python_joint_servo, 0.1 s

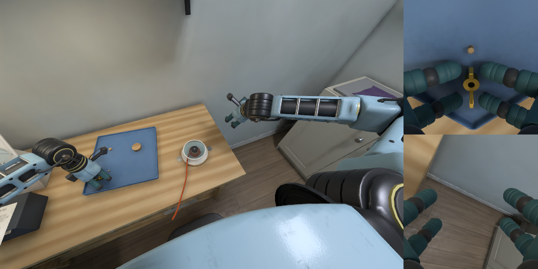R joints 108 83 -123 132 -139 63 -57, 482 -336 112, 62 -16 -76, 34 -82 45, 66, tips 19 -41 126, 19 41 125, -19 41 125, -19 -41 126. L joints 68 63 -86 106 -104 77 -101, 443 285 2, 0 0 -100, -82 -57 0, 16, tips 19 16 109, 19 -16 109, -19 -16 109, -19 16 109. Torso joints 661. Base. Camera 122 -27 553, 56 -22 -80, -36 -93 0
right.servo_j([1.890, 1.457, -2.155, 2.303, -2.428, 1.101, -0.996])
right.gripper.move(0.066)
right.move_thumb(0.019, -0.041, 0.126)
right.move_index(0.019, 0.041, 0.125)
right.move_middle(-0.019, 0.041, 0.125)
right.move_ring(-0.019, -0.041, 0.126)
left.servo_j([1.185, 1.107, -1.503, 1.848, -1.818, 1.349, -1.770])
left.gripper.move(0.016)
left.move_thumb(0.019, 0.016, 0.109)
left.move_index(0.019, -0.016, 0.109)
left.move_middle(-0.019, -0.016, 0.109)
left.move_ring(-0.019, 0.016, 0.109)
torso.move(0.661)
base.move(0.000, 0.000, 0.000)

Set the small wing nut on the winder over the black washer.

right.move_thumb(0.019, -0.042, 0.125)
right.move_index(0.019, 0.042, 0.126)
right.move_middle(-0.019, 0.042, 0.126)
right.move_ring(-0.019, -0.042, 0.125)
left.servo_j([1.185, 1.109, -1.502, 1.851, -1.816, 1.349, -1.769])
left.gripper.move(0.014)
left.move_thumb(0.019, 0.014, 0.109)
left.move_index(0.019, -0.014, 0.109)
left.move_middle(-0.019, -0.013, 0.109)
left.move_ring(-0.019, 0.013, 0.109)
